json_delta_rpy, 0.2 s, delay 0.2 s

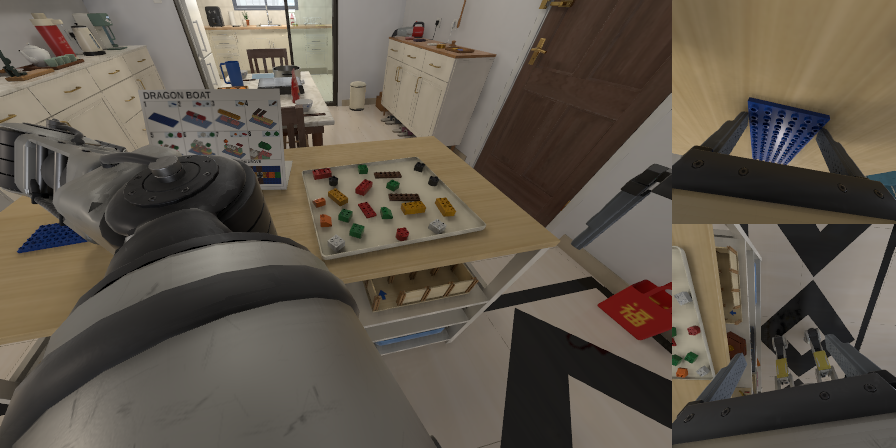R 402 27 263, 0 0 -100, 0 -100 0, 110. L -256 761 18, -49 12 -87, -23 -97 -1, 95. Base. Head 62 44. Camera 79 72 447, 34 63 -70, 88 -47 0

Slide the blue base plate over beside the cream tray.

{"left": {"position": {"x": 19.2, "y": -4.9, "z": 0.3}, "rotation": {"roll": 0.3, "pitch": 0.2, "yaw": 3.2}, "grip": 0.77}}
